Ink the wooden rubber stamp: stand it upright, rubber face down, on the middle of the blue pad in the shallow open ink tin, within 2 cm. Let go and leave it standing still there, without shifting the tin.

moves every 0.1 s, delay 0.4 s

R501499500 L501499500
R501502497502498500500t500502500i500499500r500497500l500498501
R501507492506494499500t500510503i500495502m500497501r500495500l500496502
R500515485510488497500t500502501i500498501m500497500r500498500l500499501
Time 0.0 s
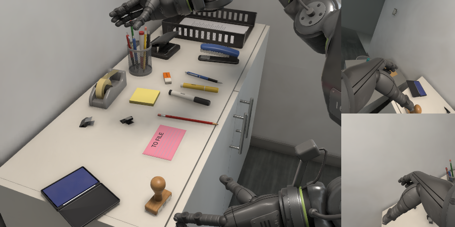C535 R476570434426537445443507582080t513490603i518589604m503590605r489590602l476588586e563548500 L512604339438534571572487568081t513510603i518411604m503411605r489410602l476412586e603623278

R500522478515483496500t500503501i500496501m500496500r500496500l500499501 L501500499
R501527473519478497500t500503500i500496500m500496500r500495500
R502531469522474497500t500504500i500497500m500496500l500498501
R504533467523471499500i500496499m500496500r500495500l500497502
R506534465523470500500t500502499m500495499r500496500l500496502
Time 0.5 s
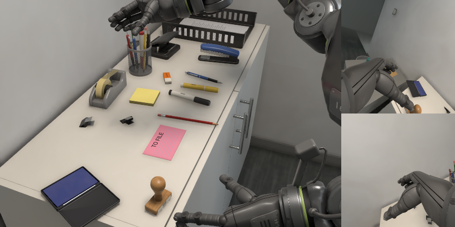C535 R476573431431542442437503578079t513495605i518586605m503587606r490586602l476586587e562549500 L512604339438534571572487569081t513510603i518411604m503411605r489410602l476412586e602623278

R508534465522469502500t500503500i500496499m500496500r500495500l501493503
R510534466522469504500t500504500i500500499m500495500r500495500l500496502
R512533466521468506500t500505500i500498499m500495500r500495500l500496502
R514532466521468507500i500498500m500495500r500497500l500497501
R515531466520468509500t500502500i500499500m500499500
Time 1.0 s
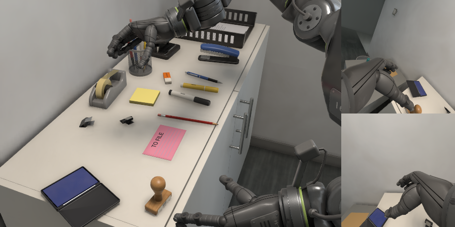C535 R477586418454562437414486549066t513499605i517577606m503580605r490578602l476581589e556552499 L512604339438534571572487569081t513510603i518411604m503411605r489410602l476412586e603623278

R516530467518468511500t500511500i500494500m500497500
R517529468517468513500t500501500i500498500m500498500
R518528469516469515500t500506500i500498500m500497500
R520526468515469517500t500496500i500501500m500499500
R521525468513469519500
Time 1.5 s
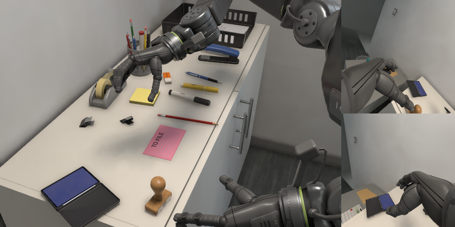C535 R482600405474577442405470503057t513505605i517574606m503575605r490573602l477575592e549561498 L512604339438534571572487569081t513510603i518411604m503411605r489410602l476412586e603623278

R522523468512469520500
R522522468511470521500
R522520470509472521500
R520517473507476520500
R517513479505480517500
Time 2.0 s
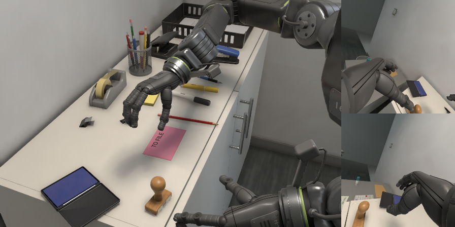C535 R489611393480584449421456458053t513507605i517572605m503572605r490573602l477575592e545581496 L512604339438534571572487569081t513510603i518411604m503411605r489410602l476412586e603623278

R513509484503485513500
R509505490502490509500
hold
hold
R502500499
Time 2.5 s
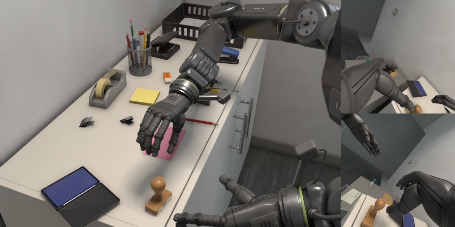C535 R496618383475583451453445431053t513506605i517572605m503572605r490573602l477575592e542592492 L512604339438534571572487569081t513510603i518411604m503411605r489410602l476412586e603623278

hold
hold
hold
hold
R502499500
R503499500
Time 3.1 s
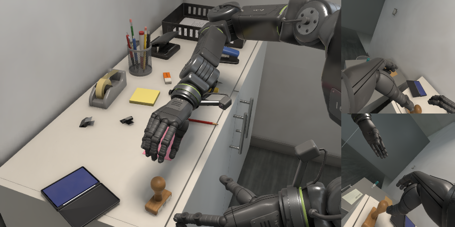C535 R497619381473583450461444427053t513506605i517572605m503572605r490573602l477575592e541593491 L512604339438534571572487569081t513510603i518411604m503411605r489410602l476412586e603623278

hold
R502499500
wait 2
R499507497
R496515494t500502500i500498500m500498500r500497500l500497500
R493525490i500499500m500499500
R491531487t500507500i500496500m500498500r500494500l500495500
R492532487t500503500i500496500m500496500r500496500
R494527488t500504500i500495500m500495500r500495500l500495500
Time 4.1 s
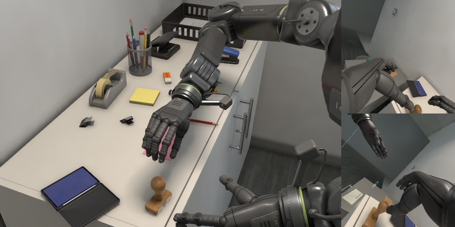C535 R498619381473583450461444427053t513506605i517572605m503572605r490573602l477575592e541594491 L512604339438534571572487569081t513510603i518411604m503411605r489410602l476412586e603623278

R497520491t500504500i500495500m500495500r500495500l500495500
R498514494i500495500m500495500r500495500l500495500
Rt500504500i500495500m500495500r500495500l500495500
R500504498t500504500i500495500m500495500r500495500l500495500
Rt500505500i500494500m500495500r500495500l500495500
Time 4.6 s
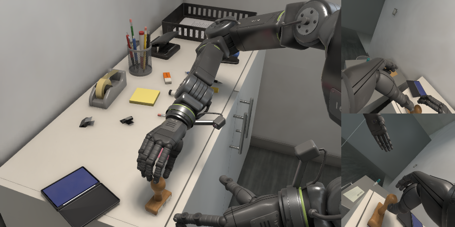C535 R494630376473583450461444427044t513511605i517567605m504568605r490567602l477569592e540603485 L512604339438534571572487569081t513510603i518411604m503411605r489410602l476412586e603623278

Rt500505500i500494500m500495500r500495500l500495500
Rt500505500i500494500m500495500r500495500l500495500
Rt500501500i500498500m500499500r500495500l500495500
Rt500508498i500496499m500498499
Rt501516496i500493498m500497499
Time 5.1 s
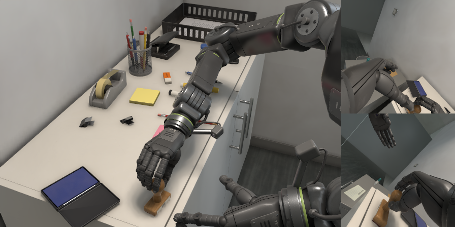C535 R494634375473583450461444427032t513516605i517560606m504561605r490560602l477561592e540606483 L512604339438534571572487569081t513510603i518411604m503411605r489410602l476412586e603623278

Rt501520494i500491497m500495498
Rt501518495i500491497
R500497500t501513497m500493498r500498500l500498500
R497490501499501500500t501512497i499492498
R490482502499503500500
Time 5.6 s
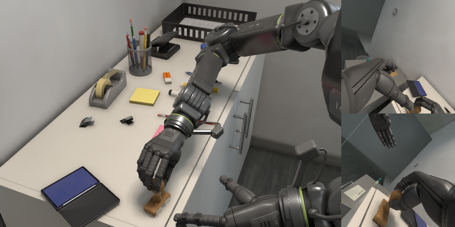C535 R494634375473583450461444427025t513519605i518556606m503559606r490553602l477554592e540606483 L512604339438534571572487569081t513510603i518411604m503411605r489410602l476412586e603623278

R475478506500507501500m501494498
R460478509500511501500
R448480511500514500500
R441482512500515500500
R438486513500515500500t501515496i500492498
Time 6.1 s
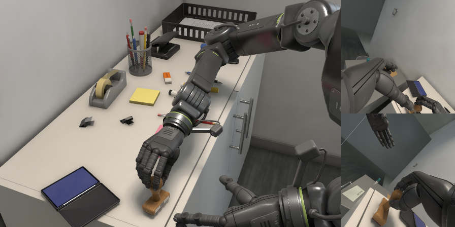C535 R492632375473582450460443428024t513520604i518555605m503558605r490551602l477552592e539606483 L512604339438534571572487569081t513510603i518411604m503411605r489410602l476412586e603623278

R437489513500515501500t501517495i500491497m500494498
R436494513500516501500t501519495i499490497m500493498
R437498513500516501500
R445503511500515500500
R456508509500513500500
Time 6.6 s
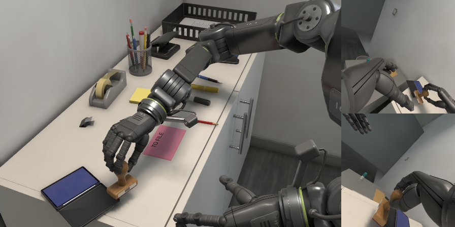C535 R473625379465582455449443435024t513520604i518555605m503558605r490551602l477552592e534604480 L512604339438534571572487569081t513510603i518411604m503411605r489410602l476412586e603623278

R471511506500511501500
R482512504500508501500
R492510502
Rt500515496i500492498m501494498
Rt500513497i500493498
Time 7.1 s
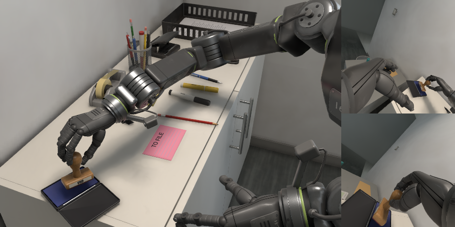C535 R450625384457582463437443447023t513521604i517555605m503558605r490551602l477552592e529607472 L512604339438534571572487569081t513510603i518411604m503411605r489410602l476412586e603623278

hold
Rt500513497
hold
hold
R502501501
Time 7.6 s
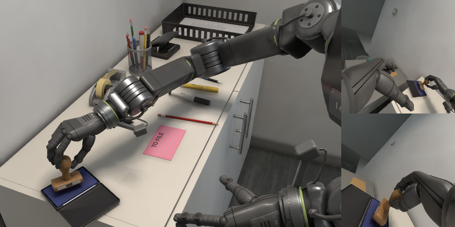C535 R445628385454582466434443451024t513520604i518555605m503558605r490551602l477552592e528610469 L512604339438534571572487569081t513510603i518411604m503411605r489410602l476412586e603623278

R503502503
R503503504
R503504505
R503505504
R502506502
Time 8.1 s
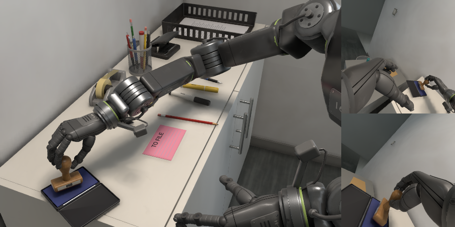C535 R445628385454582466434443451024t513520605i518555605m503558605r490551602l477552592e529611469 L512604339438534571572487569081t513510603i518411604m503411605r489410602l476412586e603623278

R502507501
R501507500
R501505500
R501499500t501514496
Ri499491498
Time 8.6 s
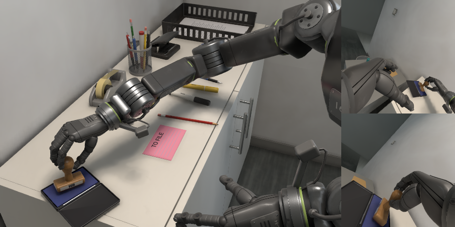C535 R446630386454582466434443451024t513520605i518555605m503558605r490551602l477552592e530611470 L512604339438534571572487569081t513510603i518411604m503411605r489410602l476412586e603623278

Rm500492498
hold
hold
hold
Rt502512497i499493498m501494498
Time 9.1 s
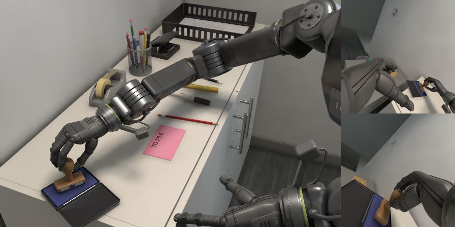C535 R446631386454582466434443451024t512521604i518556605m503559605r490551602l477552592e530611470 L512604339438534571572487569081t513510603i518411604m503411605r489410602l476412586e603623278

R501500500t501505499i500497499m500498499
R501501500t500499500i500501500m500501500
Ri500501500m500501500r500501500l500501500
Rt500498500i500502500m500502500r500503500l500503500
R501499500t500498500i500502500m500502500r500503500l500504500
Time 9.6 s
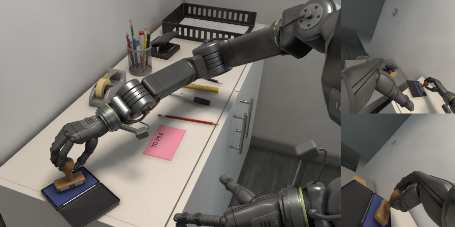C535 R446631386454582466434443451024t513520604i517555605m503558605r490551602l477552592e530611470 L512604339438534571572487568081t513510603i518411604m503411605r489410602l476412586e603623278

R502495501t500495500i500505500m500504500r500506500l500506500
R504490502t500491500i500511500m500509500r500512500l500514500
R508481505t500487500i500515500m500513500r500516500l500520500
R512472507t500484500i500517500m500516500r500520500l499520498
R514461510t500485500i500515500m500515500r500517501l500515496
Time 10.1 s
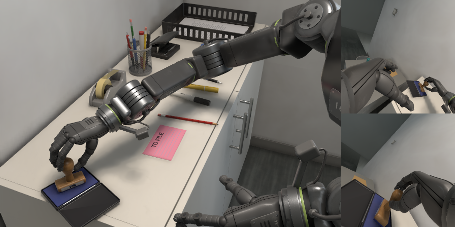C535 R446631386454582466434443451030t513518604i518559606m503562605r490553602l477555592e530611470 L512604339438534571572487569081t513510603i518411604m503411605r489410602l476412586e603623278

R516452511m501509499r500514500
R515449511i500504499
R514452509r500503499
R510466506
hold
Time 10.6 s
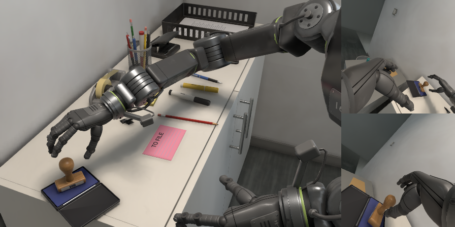C535 R449622389454582466434443451071t512498605i518581606m503582606r490578603l476581589e530608473 L512604339438534571572487568081t513510603i518411604m503411605r489410602l476412586e603623278

hold
hold
hold
hold
hold
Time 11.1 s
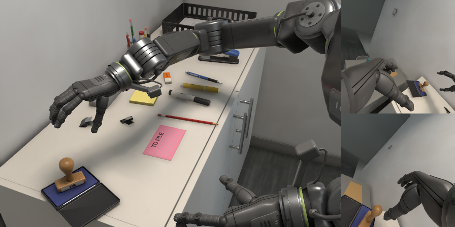C535 R453608392454582466434443451075t512495604i518583605m504583605r490583602l476583589e530599479 L512604339438534571572487569081t513510603i518411604m503411605r489410602l476412586e603623278

hold
hold
hold
hold
hold
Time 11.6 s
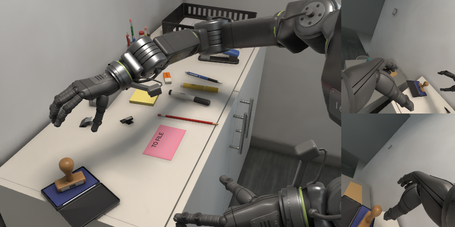C535 R453608392454582466434443451075t512495604i518583605m504583605r490583602l476583589e530599479 L512604339438534571572487569081t513510603i518411604m503411605r489410602l476412586e603623278

hold
hold
hold
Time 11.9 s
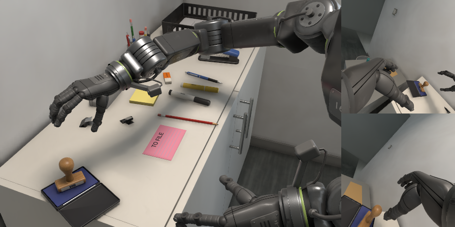C535 R453608392454582466434443451075t512495604i518583605m504583605r490583602l476583589e530599479 L512604339438534571572487569081t513510603i518411604m503411605r489410602l476412586e603623278

hold
hold
hold
hold
hold
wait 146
done
